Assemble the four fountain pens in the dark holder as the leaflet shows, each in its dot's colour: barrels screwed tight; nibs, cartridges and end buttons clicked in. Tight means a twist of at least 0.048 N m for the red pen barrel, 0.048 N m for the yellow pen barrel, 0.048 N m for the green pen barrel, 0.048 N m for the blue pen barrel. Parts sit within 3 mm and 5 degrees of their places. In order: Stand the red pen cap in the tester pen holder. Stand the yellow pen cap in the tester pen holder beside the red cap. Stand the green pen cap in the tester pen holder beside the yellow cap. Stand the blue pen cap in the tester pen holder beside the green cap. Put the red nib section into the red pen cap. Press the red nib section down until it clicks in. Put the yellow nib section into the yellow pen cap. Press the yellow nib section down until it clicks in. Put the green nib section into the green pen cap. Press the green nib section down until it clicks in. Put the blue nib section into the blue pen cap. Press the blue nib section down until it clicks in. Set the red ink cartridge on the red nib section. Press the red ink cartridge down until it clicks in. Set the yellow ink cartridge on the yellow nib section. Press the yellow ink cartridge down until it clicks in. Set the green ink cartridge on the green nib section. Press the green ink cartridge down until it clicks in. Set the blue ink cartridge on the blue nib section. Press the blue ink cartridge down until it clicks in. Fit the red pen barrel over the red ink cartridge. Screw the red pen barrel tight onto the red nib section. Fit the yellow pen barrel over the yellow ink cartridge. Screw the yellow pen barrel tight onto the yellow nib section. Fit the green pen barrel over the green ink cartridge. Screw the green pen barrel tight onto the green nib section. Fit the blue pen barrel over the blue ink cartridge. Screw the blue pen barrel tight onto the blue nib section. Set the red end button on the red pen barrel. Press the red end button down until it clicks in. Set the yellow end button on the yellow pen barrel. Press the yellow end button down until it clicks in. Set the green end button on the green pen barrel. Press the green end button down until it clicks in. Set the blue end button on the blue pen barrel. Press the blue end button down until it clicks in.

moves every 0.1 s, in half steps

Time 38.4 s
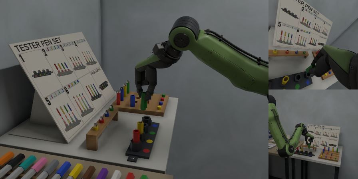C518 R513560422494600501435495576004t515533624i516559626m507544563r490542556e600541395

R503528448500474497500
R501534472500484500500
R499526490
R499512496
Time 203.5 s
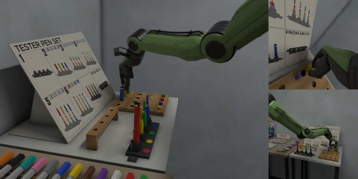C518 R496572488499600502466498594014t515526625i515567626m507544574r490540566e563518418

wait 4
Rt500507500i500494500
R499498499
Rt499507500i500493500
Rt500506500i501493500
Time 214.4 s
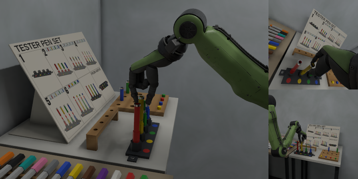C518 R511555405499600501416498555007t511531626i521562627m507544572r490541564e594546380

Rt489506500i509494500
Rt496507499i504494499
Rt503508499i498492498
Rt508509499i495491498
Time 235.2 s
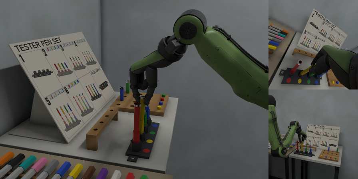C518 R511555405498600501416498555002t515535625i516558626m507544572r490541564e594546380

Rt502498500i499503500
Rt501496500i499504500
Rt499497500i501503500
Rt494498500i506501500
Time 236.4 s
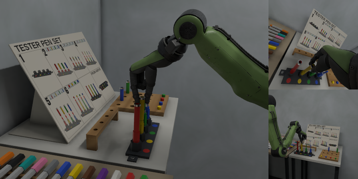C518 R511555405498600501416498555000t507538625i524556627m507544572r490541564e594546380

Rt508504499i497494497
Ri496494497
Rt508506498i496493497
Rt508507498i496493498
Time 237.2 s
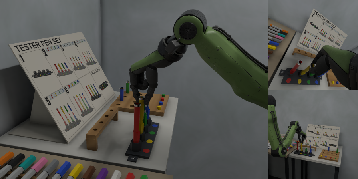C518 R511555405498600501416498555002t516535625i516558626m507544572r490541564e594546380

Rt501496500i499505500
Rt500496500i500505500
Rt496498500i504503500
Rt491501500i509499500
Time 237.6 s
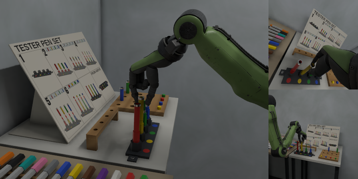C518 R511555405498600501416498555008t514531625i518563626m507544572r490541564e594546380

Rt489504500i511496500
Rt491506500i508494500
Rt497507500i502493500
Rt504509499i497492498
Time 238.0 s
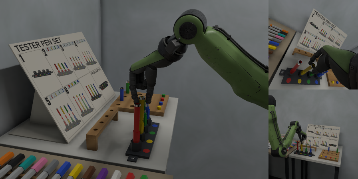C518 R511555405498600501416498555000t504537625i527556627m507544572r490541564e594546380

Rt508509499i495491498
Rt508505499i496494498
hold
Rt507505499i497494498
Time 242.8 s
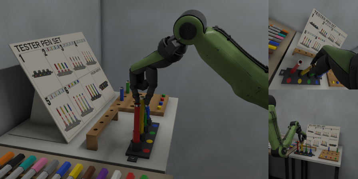C518 R511556405498600501416498554002t513535625i517558626m507544572r490541564e594546380

hold
Rt503500500i499501500
Rt501497500i498504500
Rt500496500i499504500
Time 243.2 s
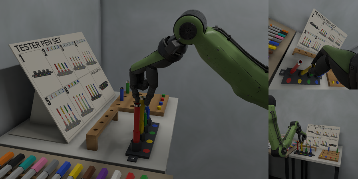C518 R511555405498600501416498555005t516532625i515561626m507544572r490541564e595546380

Rt497497500i503503500
Rt492500500i508500500
Rt489504500i511496500
Rt489506500i509494500
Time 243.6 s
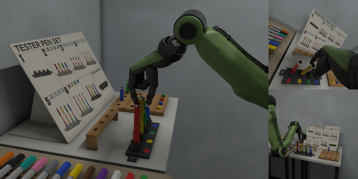C518 R511555405498600501416498555005t507532625i525560627m507544572r490541564e594546380

Rt496507499i504494499
Rt503509499i498492498
Rt507509499i495491498
Rt508505500
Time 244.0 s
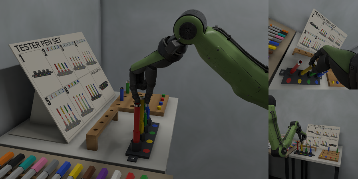C518 R511555405498600501416498555000t506539625i525555626m507544572r490541564e594546380

Ri496494499
Rt507505499
Rt507505498i496494497
Rt508506498i496494497
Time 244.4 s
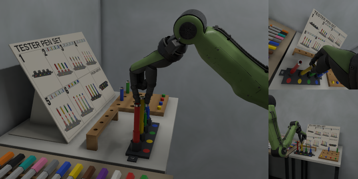C518 R511555405498600501416498555000t508536625i522556627m507544572r490541564e594546380

Rt509506498i496494497
Ri497493497
Rt508508497i497492497
hold
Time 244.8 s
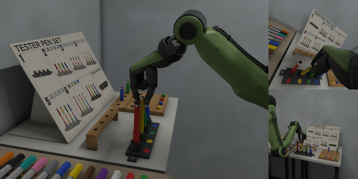C518 R511555405498600501416498554002t514534625i517558626m507544572r490541564e594546380

Rt504500500i498500500
Rt503498500i499503500
Rt503496500i499505500
Rt500497500i501503500
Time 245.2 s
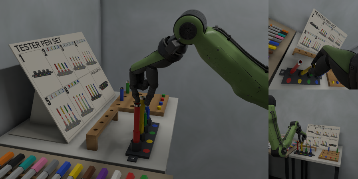C518 R511555405498600501416498554007t517531625i516562626m507544572r490541564e594546380

R500500500t494499500i506501500
Rt489503500i510498500
Rt488506500i510495500
Rt493507500i506494500
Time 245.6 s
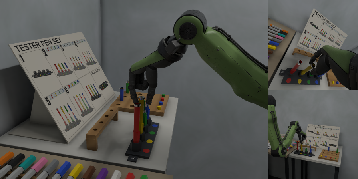C518 R511555405498600501416498555003t504534626i527559627m507544572r490541564e595546380

Rt500508499i500493499
Rt506509499i496491498
Rt508508499i495491498
Rt508504500i496494498
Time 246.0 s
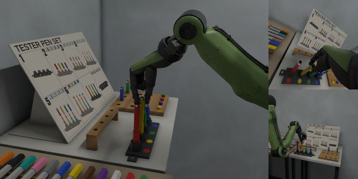C518 R511555405498600501416498555000t506539625i525556627m507544572r490541564e595546380

hold
Rt508504499i497494497
Rt508505498i496493497
Rt509505498i495493497
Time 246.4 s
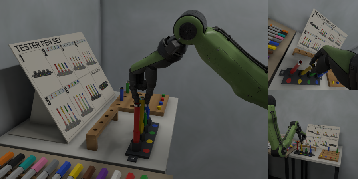C518 R511556405498600501416498554000t508538625i522557627m507544572r490541564e594546380

Rt510506498
Ri496492497
Rt510507498
Rt510508498
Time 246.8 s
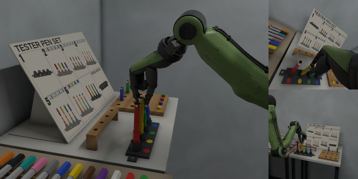C518 R511556405498600501416498554000t512537625i516557626m507544572r490541564e594546380

Rt505497500i499502500
Rt504493500i499506500
Rt502494500i500506500
Rt497497500i504503500
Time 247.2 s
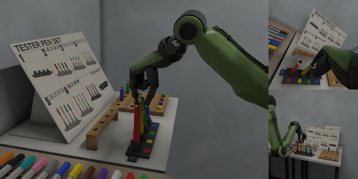C518 R511555405499600501416498554007t516531625i516562626m507544572r490541564e595546380

Rt491501500i509499500
Rt488504500i511496500
Rt491506500i508494500
Rt497507500i502494500
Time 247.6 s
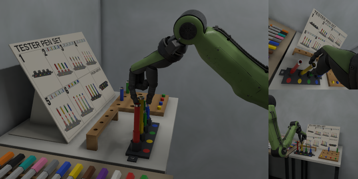C518 R511555405498600501416498554001t504535625i528558626m507544572r490541564e594546380

Rt504508500i497492499
Rt507509499i495491498
Rt508505500i496494499
Ri497494498
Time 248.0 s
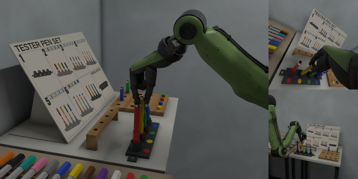C518 R511555405498600501416498554000t507538625i524556627m507544572r490541564e594546380

Rt508504499i497494497
Ri497494497
Rt508506498i496494497
Rt508506498i496494498
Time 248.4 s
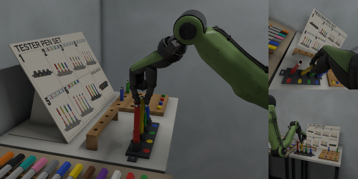C518 R511556405498600501416498554000t509537625i521556626m507544572r490541564e594546380

Ri496494498
Rt509507498i496493498
hold
Rt501497500i498503500
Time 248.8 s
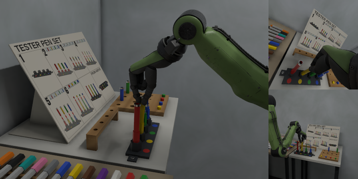C518 R511555404498600501416498554000t518539624i516555626m507544572r490541564e594546380

Rt499493500i498506500
Rt499492500i499507500
Rt497494500i502504500
Rt492498500i507501500
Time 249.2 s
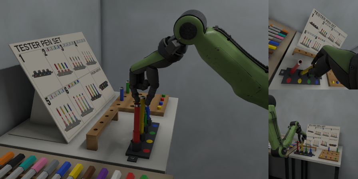C518 R511556405498600501416498554008t516531625i517562626m507544572r490541564e594546380

Rt488503500i510497500
Rt489506500i510495500
Rt495507500i505494500
Rt501508500i499493499
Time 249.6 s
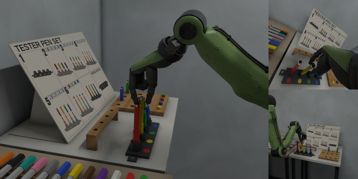C518 R511556405498600501416498555000t504537625i528557626m507544572r490541564e595546380

Rt506509499i495491498
Rt507508499i495491498
Rt508505500i497494499
Ri497494498
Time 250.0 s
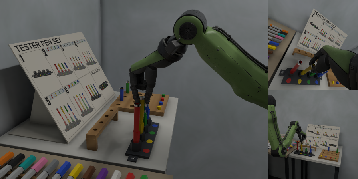C518 R511555405498600501416498554000t507539625i524556627m507544572r490541564e594546380

Rt508505499i497494497
Rt509505498i496494497
Ri495493497
Rt509506498
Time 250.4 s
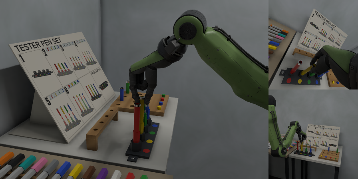C518 R511556404498600501416498554000t509536625i520557626m507544572r490541564e594546380

Rt509507498i496493498
hold
hold
Rt500495500i498504500
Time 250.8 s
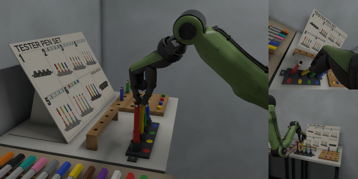C518 R511555404498600501416498554000t518539625i517556626m507544572r490541564e594546380

Rt499492500i498507500
Rt498492500i500506500
Rt494496500i505503500
Rt490501500i510499500
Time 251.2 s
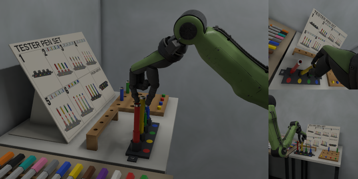C518 R511556405498600501416498555008t513531625i519563626m507544572r490541564e595546380

Rt488505500i511495500
Rt492507501i507494500
Rt499507500i501493499
Rt505509499i496492498
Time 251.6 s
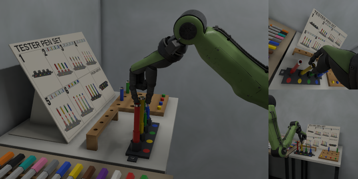C518 R511556405498600501416498555000t505538625i527556626m507544572r490541564e595546380

R500500500t508509499i495491498
Rt507505500i496494499
Rt507504499
Rt508505499i497494498
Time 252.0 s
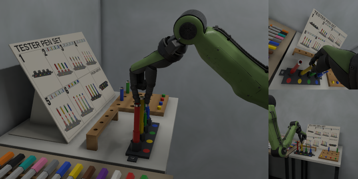C518 R511555405498600501416498554000t507538625i524556627m507544572r490541564e594546380

Ri496494497
Rt509506498i496494497
Ri496493497
Rt509507498i496493498
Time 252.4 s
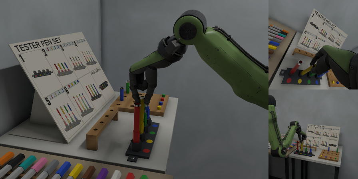C518 R511556404498600501416498554000t512537625i520557626m507544572r490541564e594546380

Rt509507498
hold
Rt500504498i499495498
Rt499497500i499501499
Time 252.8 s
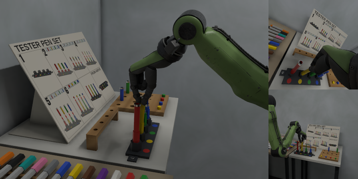C518 R511556404498600501416498554000t518539624i516556626m507544572r490541564e594546380

Rt499492501i498507500
Rt500492501i499507501
Rt499494500
hold
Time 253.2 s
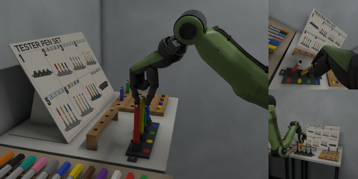C518 R511556405498600501416498555008t517530625i515563627m507544572r490541564e595546380

Ri501501500
Ri500500499
hold
Rt499500500m499499502r500499501
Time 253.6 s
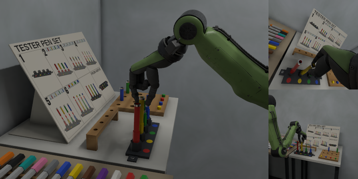C518 R511556405498600501416498555009t516530625i516563626m507544573r490541565e595546380

Rm499499501r500499502
R500496500t499497500i500504500m500499501
R500476500500502500500t499496500i499505500
R500458503500504500500
R497456511500508500500
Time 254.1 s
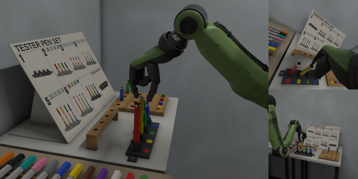C518 R511551405498600501417498556014t515526625i515567626m507543574r490540566e592545381

R496468525500512500500
R493482551500522500500
R490494575500532500500
R488502590500536500500
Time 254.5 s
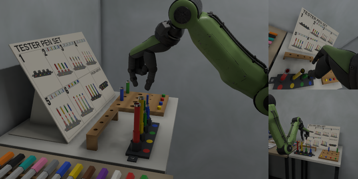C518 R510547414499600501426498567014t515526625i515567626m507543574r490540566e588543390

R487504597500538500500
R487506603500538500500
R486508608501538501500
R488510613501536501500
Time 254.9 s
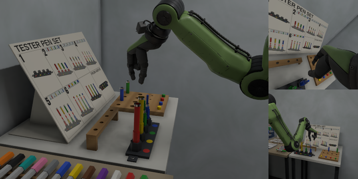C518 R507548434499600501447498585014t515526625i515567626m507543574r490540566e585537403

R486510614501534501500
R485508616503530500500
R486508617501528499500
R488510616501524499500
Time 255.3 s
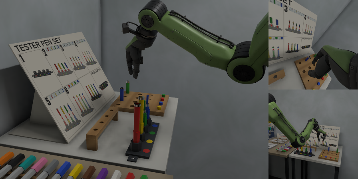C518 R504551458500600502467498594014t515526625i515567626m507543574r490540566e579529412

R486510614501520501500
R486512614501514501500
R488514613501510501500
R489524609503502500500
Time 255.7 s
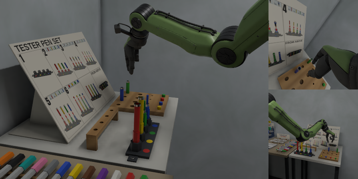C518 R501553481500600501478498598014t515526625i515567626m507543574r490540566e570520420

R488534601
R490550580501492501500
R493560554501488501500
R496562525503488500500
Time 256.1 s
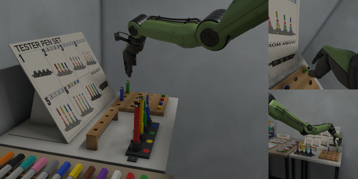C518 R499563498499600502475498597014t515526625i515567626m507543574r490540566e560510423

R500554506503490500500
R500542497503492500500
R500530497501494501500
hold
